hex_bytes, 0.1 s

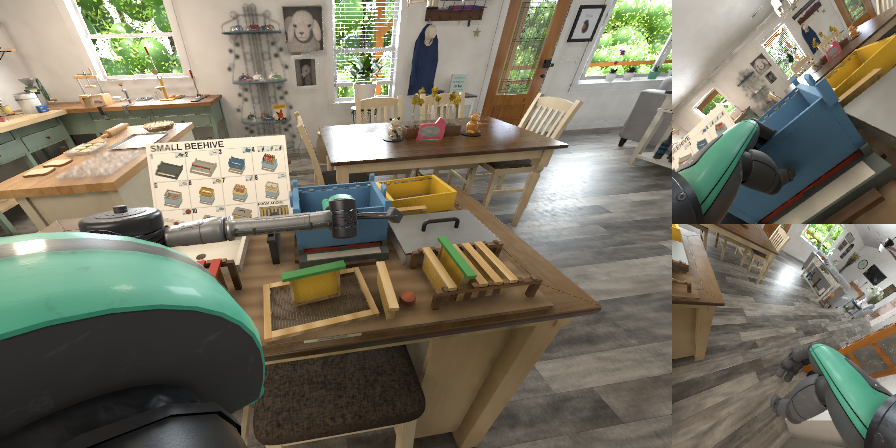R 544 147 -114, -1 100 0, 70 1 71, 28, tips 15 26 124, 24 68 126, 6 68 125, -10 40 66, -21 39 60. L 13 392 582, -3 91 41, 3 41 -91, 11, tips 15 -33 124, 21 -61 125, 4 -59 125, -13 -58 122, -27 -67 109. Base. Head 45 32. Camera 1418, -2 55 83, 100 3 0

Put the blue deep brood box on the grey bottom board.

800800800800800800B4A8008008008008008008008008008008008008008008007FF80A8207F48067FAFF2800800800800800800800800800800800800800800800800800800800800
